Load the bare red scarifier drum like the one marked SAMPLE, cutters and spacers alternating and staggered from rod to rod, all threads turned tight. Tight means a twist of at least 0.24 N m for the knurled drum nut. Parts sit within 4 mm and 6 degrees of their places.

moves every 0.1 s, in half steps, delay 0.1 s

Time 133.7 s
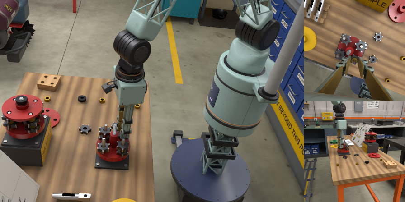C539 R501706462500600500471500596032e551523503

R500452504
R494440518
R485448534
R473464563
R466480587502500500503
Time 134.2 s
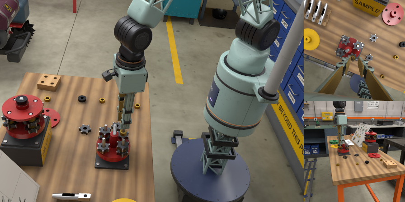C539 R499695465500600500471500596032e555516510

R460500599
R460510601502500500505
R458520603
R458528603
R460534599
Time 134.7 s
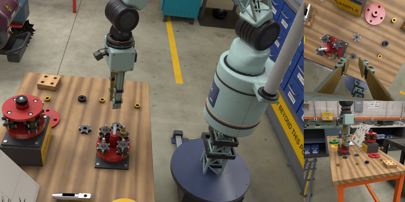C539 R489695491500600499471501596037e549514525

R460540595
R462548593
R464554589504500502503
R472556579504500502503
R477558560502502502503
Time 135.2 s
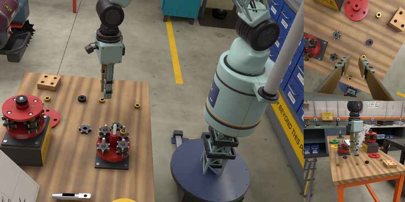C539 R479706516501600499470501596037e535520537

R485550538
R492536518
R500518504
hold
R500500500
